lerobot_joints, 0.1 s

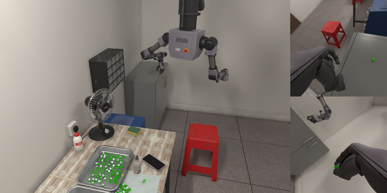R joints 13 5 73 87 -68 -106, 523 -73 836, 42 59 -69, 8 73 67, 8, tips 14 34 125, 21 57 127, 5 55 125, -12 42 58, -28 39 52. L joints -17 53 107 65 -92 -87, 267 495 850, -7 40 -91, 23 90 37, 18, tips 16 -24 108, 23 -69 110, 5 -44 74, -11 -40 66, -27 -38 60. Torso joints 524. Base. Camera -1849 -970 1797, 70 56 -45, 62 -79 -2
{"right_j1.pos": 12.8, "right_j2.pos": 4.8, "right_j3.pos": 73.0, "right_j4.pos": 87.4, "right_j5.pos": -68.3, "right_j6.pos": -106.5, "right_grip.pos": 8, "right_thumb_x.pos": 14.4, "right_thumb_y.pos": 33.8, "right_thumb_z.pos": 124.6, "right_index_x.pos": 21.3, "right_index_y.pos": 57.4, "right_index_z.pos": 126.5, "right_middle_x.pos": 5.0, "right_middle_y.pos": 55.2, "right_middle_z.pos": 125.1, "right_ring_x.pos": -11.6, "right_ring_y.pos": 41.9, "right_ring_z.pos": 57.8, "right_little_x.pos": -27.6, "right_little_y.pos": 39.5, "right_little_z.pos": 52.4, "left_j1.pos": -17.2, "left_j2.pos": 52.5, "left_j3.pos": 106.6, "left_j4.pos": 65.1, "left_j5.pos": -91.6, "left_j6.pos": -87.1, "left_grip.pos": 19, "left_thumb_x.pos": 15.7, "left_thumb_y.pos": -23.6, "left_thumb_z.pos": 108.5, "left_index_x.pos": 22.9, "left_index_y.pos": -69.2, "left_index_z.pos": 109.9, "left_middle_x.pos": 5.0, "left_middle_y.pos": -43.8, "left_middle_z.pos": 74.3, "left_ring_x.pos": -11.3, "left_ring_y.pos": -39.9, "left_ring_z.pos": 66.4, "left_little_x.pos": -27.0, "left_little_y.pos": -37.6, "left_little_z.pos": 59.9, "t1.pos": 523.7, "forward.pos": 0.0, "left.pos": 0.0, "turn_left.pos": 0.0}

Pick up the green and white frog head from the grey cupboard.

{"right_j1.pos": 11.8, "right_j2.pos": 4.4, "right_j3.pos": 73.6, "right_j4.pos": 94.1, "right_j5.pos": -68.6, "right_j6.pos": -115.9, "right_grip.pos": 0, "right_thumb_x.pos": 16.4, "right_thumb_y.pos": 42.7, "right_thumb_z.pos": 122.3, "right_index_x.pos": 20.3, "right_index_y.pos": 51.4, "right_index_z.pos": 124.7, "right_middle_x.pos": 5.0, "right_middle_y.pos": 52.3, "right_middle_z.pos": 123.6, "right_ring_x.pos": -11.5, "right_ring_y.pos": 42.0, "right_ring_z.pos": 57.7, "right_little_x.pos": -27.3, "right_little_y.pos": 39.6, "right_little_z.pos": 52.3, "left_j1.pos": -19.6, "left_j2.pos": 55.8, "left_j3.pos": 105.4, "left_j4.pos": 70.1, "left_j5.pos": -90.7, "left_j6.pos": -95.4, "left_grip.pos": 18, "left_thumb_x.pos": 15.2, "left_thumb_y.pos": -23.5, "left_thumb_z.pos": 107.8, "left_index_x.pos": 23.0, "left_index_y.pos": -69.3, "left_index_z.pos": 109.2, "left_middle_x.pos": 5.0, "left_middle_y.pos": -43.8, "left_middle_z.pos": 74.6, "left_ring_x.pos": -11.1, "left_ring_y.pos": -39.9, "left_ring_z.pos": 66.0, "left_little_x.pos": -27.0, "left_little_y.pos": -37.6, "left_little_z.pos": 60.1, "t1.pos": 523.8, "forward.pos": 0.0, "left.pos": 0.0, "turn_left.pos": 0.0}
